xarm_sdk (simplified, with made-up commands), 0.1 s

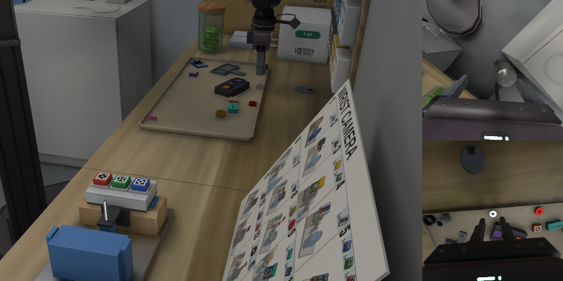R 573 -271 816, 0 0 -100, -64 -77 0, 32. L 411 422 975, 0 0 -100, 0 100 0, 110. Base. Camera -178 -1312 1251, 44 77 -47, 88 -48 3
right.set_servo_cartesian([573.1, -271.2, 815.8, -179.8, -0.2, -39.6])
right.set_gripper_position(248)
left.set_servo_cartesian([410.6, 422.3, 974.7, -179.9, -0.1, 180.0])
left.set_gripper_position(850)
base.move(0.0, 0.0, 0.0)

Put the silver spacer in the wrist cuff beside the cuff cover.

right.set_servo_cartesian([573.5, -271.7, 806.1, -179.8, -0.1, -39.6])
